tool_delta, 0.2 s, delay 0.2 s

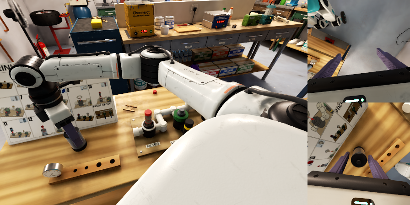R -289 423 292, 0 100 0, 72 0 -70, 68. L -494 150 -244, 0 100 0, -64 0 -77, 128. Base. Head -50 42. Camera 489, 0 67 74, 100 0 0

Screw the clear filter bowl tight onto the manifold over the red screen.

R501501495500500500471 B500500500 E501500
